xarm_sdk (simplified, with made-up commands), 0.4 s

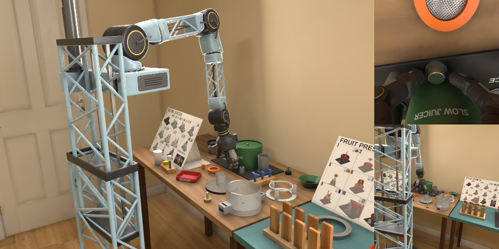R 620 -50 37, 27 -8 -96, 41 91 4, 40, tips 0 -33 176, 30 121 160, 0 30 178, -30 121 160. Camera -668 -1169 707, 64 73 -25, 74 -67 -5
arm.set_servo_cartesian([620.4, -50.0, 36.6, 177.9, 16.1, 155.4])
arm.set_gripper_position(223)
arm.move_thumb(0.0, -32.7, 175.9)
arm.move_index(30.3, 121.0, 160.3)
arm.move_middle(0.0, 30.5, 177.6)
arm.move_ring(-30.3, 121.4, 160.0)

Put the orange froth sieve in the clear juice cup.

arm.set_servo_cartesian([620.5, -49.9, 49.5, 177.9, 16.1, 155.4])
arm.set_gripper_position(279)
arm.move_thumb(0.0, -39.7, 175.9)
arm.move_index(30.3, 125.1, 156.3)
arm.move_middle(0.0, 37.5, 178.6)
arm.move_ring(-30.3, 125.4, 156.0)
